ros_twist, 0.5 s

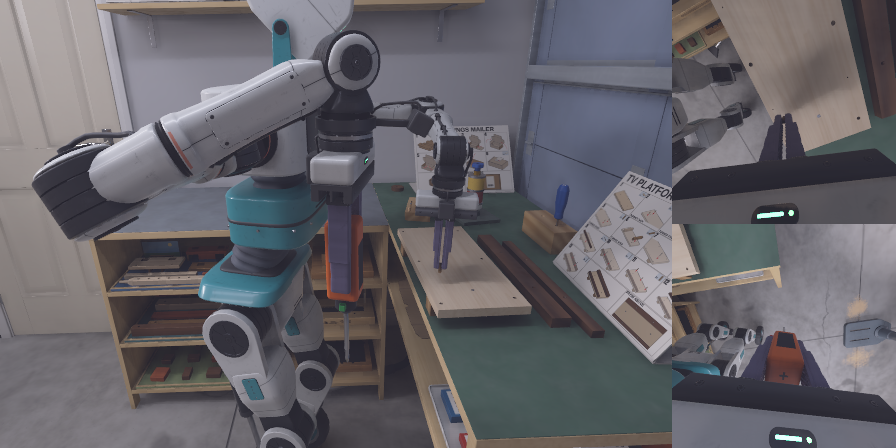R 298 -421 283, -1 0 -100, -1 -100 0, 42. L 421 2 106, -1 1 -100, 100 3 -1, 6. Base. Camera 412 -894 542, -24 90 -36, 97 25 -2

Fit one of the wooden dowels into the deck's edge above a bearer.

right_twist: {linear: {x: 0.000, y: 0.000, z: 0.000}, angular: {x: 0.00, y: 0.00, z: 0.00}}
right_gripper: {position: 0.032}
left_twist: {linear: {x: 0.015, y: -0.169, z: -0.008}, angular: {x: 0.00, y: 0.00, z: 0.00}}
left_gripper: {position: 0.000}
cmd_vel: {linear: {x: 0.000, y: 0.000}, angular: {z: 0.000}}
